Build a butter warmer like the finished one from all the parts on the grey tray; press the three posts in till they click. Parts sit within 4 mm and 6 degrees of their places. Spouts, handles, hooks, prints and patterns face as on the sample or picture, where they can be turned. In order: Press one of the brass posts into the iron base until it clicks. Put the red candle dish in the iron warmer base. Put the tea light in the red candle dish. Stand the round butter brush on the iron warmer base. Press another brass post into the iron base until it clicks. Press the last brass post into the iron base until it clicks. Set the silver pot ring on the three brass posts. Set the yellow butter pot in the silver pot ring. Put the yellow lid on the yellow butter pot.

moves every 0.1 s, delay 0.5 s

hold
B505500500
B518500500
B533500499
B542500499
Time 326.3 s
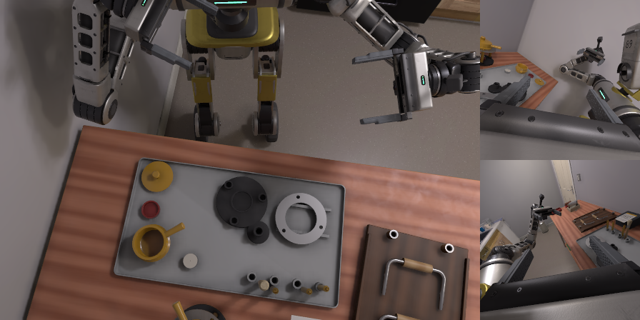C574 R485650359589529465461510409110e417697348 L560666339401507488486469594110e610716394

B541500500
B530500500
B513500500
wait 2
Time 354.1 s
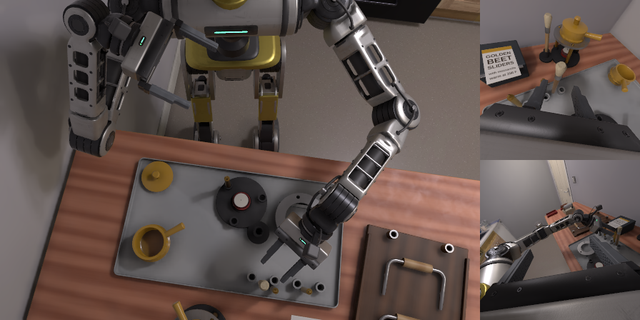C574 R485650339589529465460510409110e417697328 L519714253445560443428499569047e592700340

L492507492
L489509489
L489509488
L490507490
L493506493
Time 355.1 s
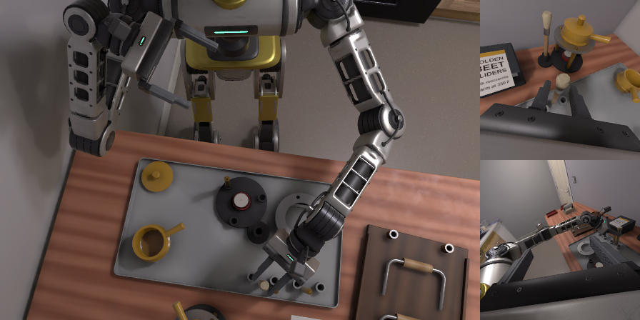C574 R485650339589529465461510409110e417697328 L513719245445560442428500569036e584700335

L500500500
hold
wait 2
L500500500500500500497
L500500500500500500497
L500500500500500500497
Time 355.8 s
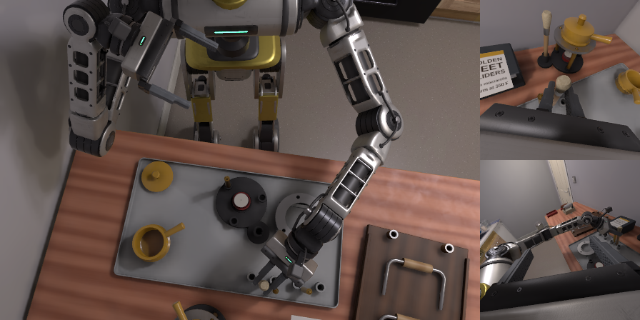C574 R485650339589529465461510409110e417697328 L512720245445560442428500569021e582701335

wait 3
L500490500500499500500
L500480502500498500500
L500475515500495500500
L500476530500491500500
L500480542500488500500
L499485548500487500500
L498490547500488500500
L499495542500491500500
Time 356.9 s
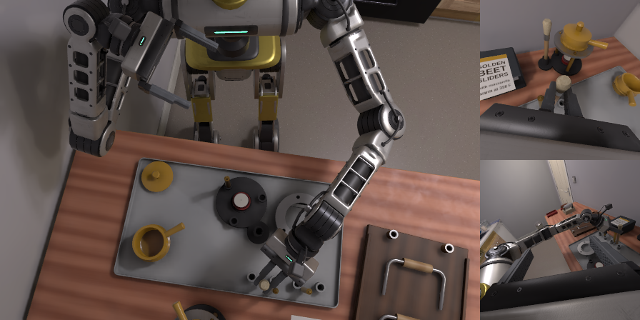C574 R485650339589529465461510409110e417697328 L512714246446560441426500567016e583699334

L499503529
L499509516501499500500
L499508507
hold
hold
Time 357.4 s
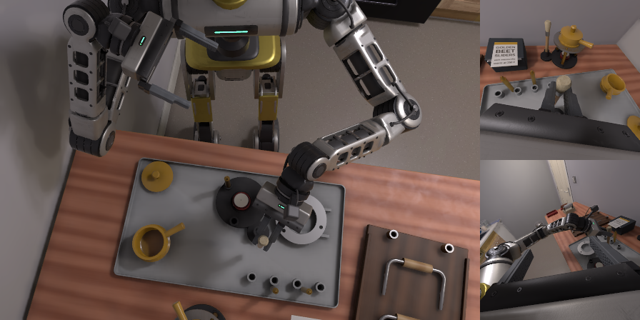C574 R485650339589529465461510409110e417697328 L512705269460560430413500550016e592698340

hold
L500504500
L500508500
L500512500
L500513500e502503503
L500514500
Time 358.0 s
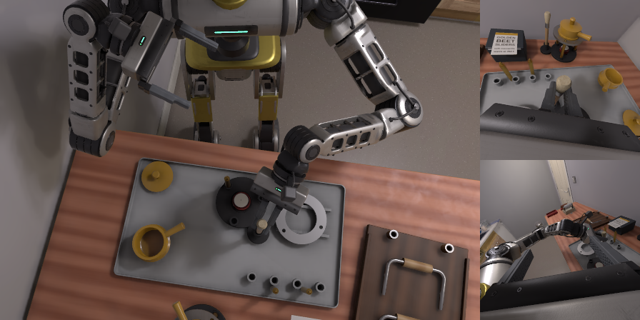C574 R485650339589529465461510409110e417697328 L512708276462560430412500548016e594700342

L500512500
L500510500
L500507500
hold
hold
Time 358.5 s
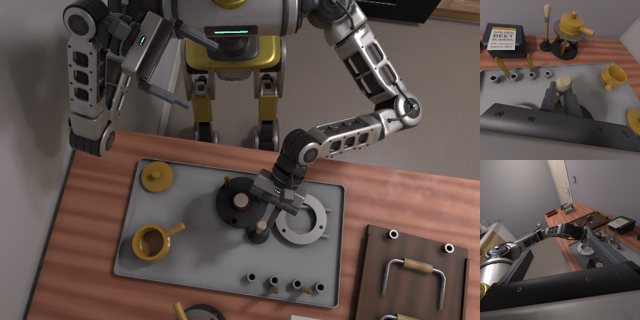C574 R485650339589529465461510409110e417697328 L512713276462560430412500548016e595702343

L500500500500500500510
hold
hold
hold
hold
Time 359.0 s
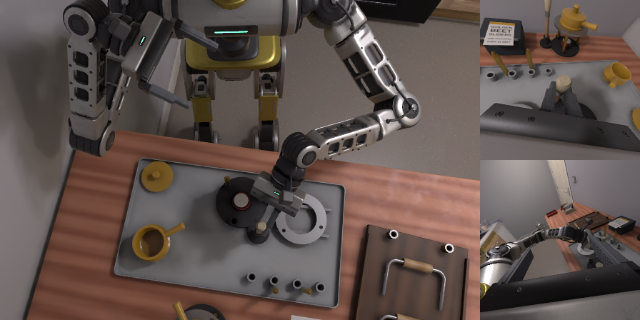C574 R485650339589529465461510409110e417697328 L512717276462560430412500548016e595704344

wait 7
L504495508
L509490516
L516484522
L522481521
L529485498
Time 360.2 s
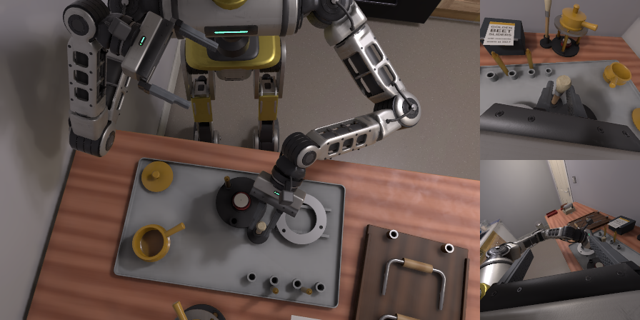C574 R485650339589529465461510409110e417697328 L512717276462560430412500548026e595704344

L532491471
L528496455
L520498451
L504502450e482496480
L490507450
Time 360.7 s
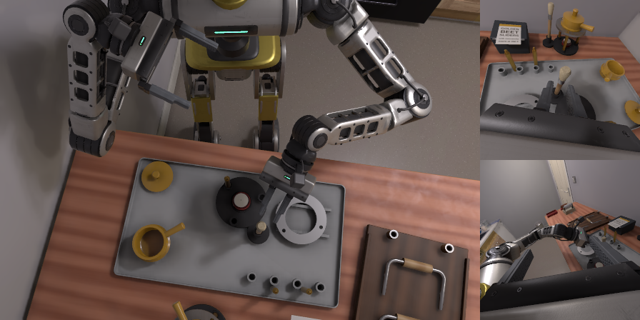C574 R485650339589529465461510409110e417697328 L517712283462560430412500548026e602701349

L483511455
L482514463
L486515475
L491514485
L495508493
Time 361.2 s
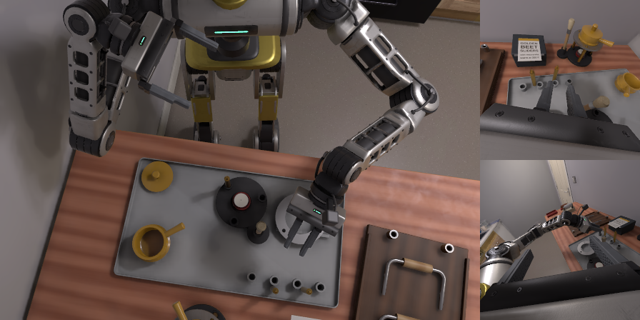C574 R485650339589529465461510409110e417697328 L530708262461560430412500548026e602697347

hold
hold
hold
L499505499
L498509497
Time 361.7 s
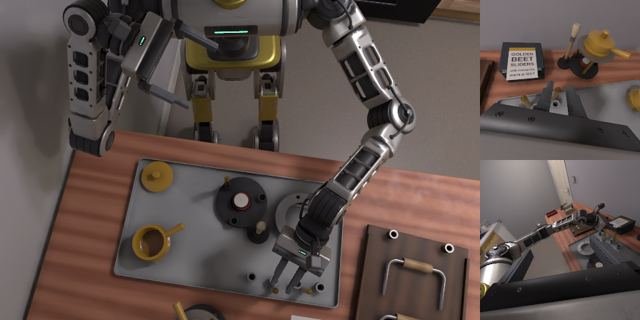C574 R485650339589529465460510409110e417697328 L523715244462560430412500548026e588698337

L497512495
L497512495
L498511496
L499508497
L499504499
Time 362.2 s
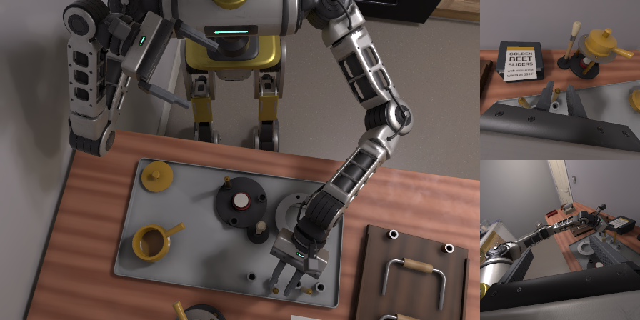C574 R485650339589529465461510409110e417697328 L522717243462560430412500548026e588699337

hold
hold
hold
L500500500500500500474
hold
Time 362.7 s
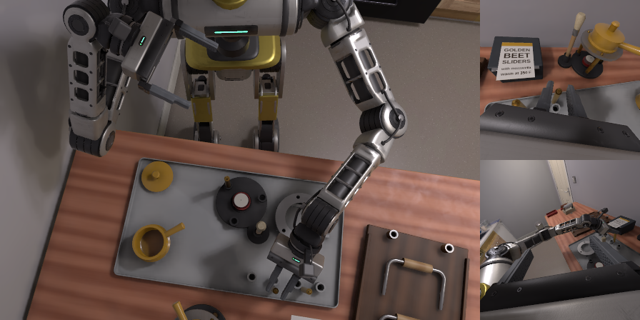C574 R485650339589529465461510409110e417697328 L521722241462560430412500548026e585701336

hold
hold
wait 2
L500491500
L499482500
L497472504
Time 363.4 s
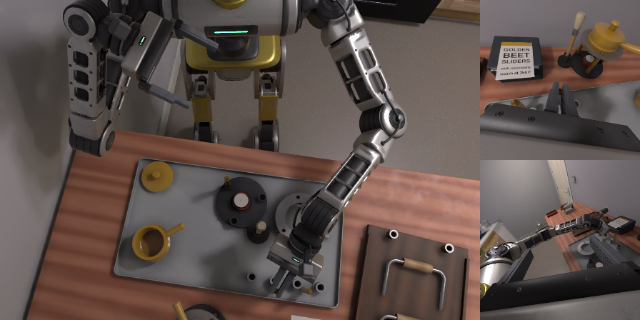C574 R485650339589529465461510409110e417697328 L521723241462560430412500548007e585701336

L494468510
L488471522
L480479534
L477485540
L476489541
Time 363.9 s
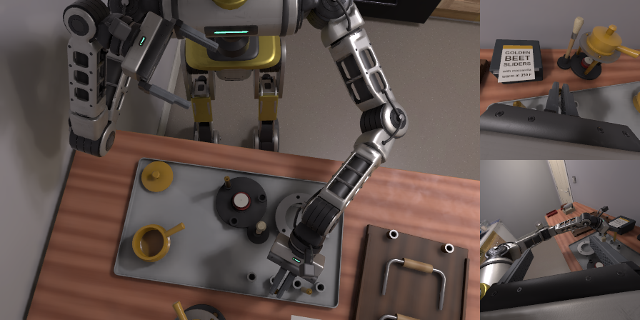C574 R485650339589529465461510409110e417697328 L521719241462560430412500548006e585700336

L475492542
L475494542
L475501541
L477509538e493506498
L482519530e495510501
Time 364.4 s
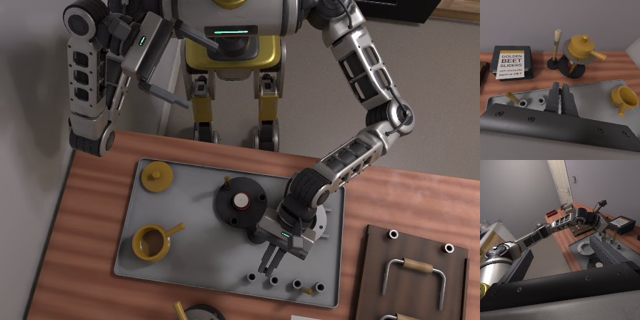C574 R485650339589529465461510409110e417697328 L513706255462560430412500548007e587696336

L488525519
L494523510
L498517504
L500509501
hold
